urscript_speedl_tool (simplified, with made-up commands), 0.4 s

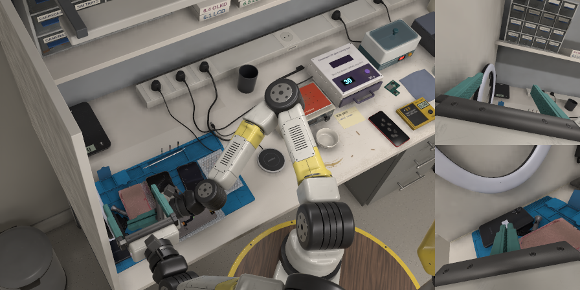R -146 1414 647, -86 49 -16, -18 0 98, 3. L -121 1092 562, -48 14 87, 87 2 48, 110. Camera 1474, 6 83 55, 100 -8 0

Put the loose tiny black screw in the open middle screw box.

right: speedl(in_tool([0.045, 0.214, 0.061, -0.03, -0.46, 0.03]), a=5)
right: rq_move(241)
left: speedl(in_tool([0.000, 0.000, 0.000, 0.00, 0.00, 0.00]), a=5)
left: rq_move(0)
